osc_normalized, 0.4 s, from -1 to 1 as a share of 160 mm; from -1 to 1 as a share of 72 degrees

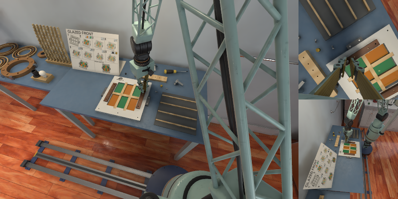R 577 398 911, 1 0 -100, -75 66 0, 16. Base. Camera 50 227 1581, 55 14 -82, 24 -97 0

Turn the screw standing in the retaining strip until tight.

[0.135, 0.067, 0.000, 0.000, 0.000, 0.000, 0.83, 0.000, 0.000, 0.001]
